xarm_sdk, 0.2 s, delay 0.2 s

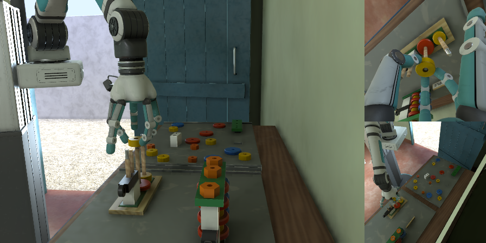R 294 -566 151, 0 0 -100, 92 -39 0, 33, tips 0 -24 146, 99 -33 140, 15 21 147, -15 20 147, -90 -29 144. Base. Camera 213 -1340 358, 24 95 -22, 97 -25 -3
arm.set_servo_cartesian([293.9, -566.5, 151.4, -179.9, 0.0, 67.2])
arm.set_gripper_position(180)
arm.move_thumb(0.0, -24.1, 146.1)
arm.move_index(99.4, -32.6, 140.3)
arm.move_middle(14.7, 20.7, 146.6)
arm.move_ring(-14.8, 19.8, 146.6)
arm.move_little(-89.6, -28.9, 144.5)
base.move(0.0, 0.0, 0.0)

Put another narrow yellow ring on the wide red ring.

arm.set_servo_cartesian([294.3, -566.7, 97.7, -180.0, 0.1, 67.2])
arm.set_gripper_position(102)
arm.move_thumb(0.0, -16.1, 142.3)
arm.move_index(100.9, -32.9, 139.6)
arm.move_middle(10.1, 14.9, 143.4)
arm.move_ring(-9.9, 13.2, 143.2)
arm.move_little(-90.5, -29.2, 144.7)
base.move(-0.1, 0.2, 0.0)
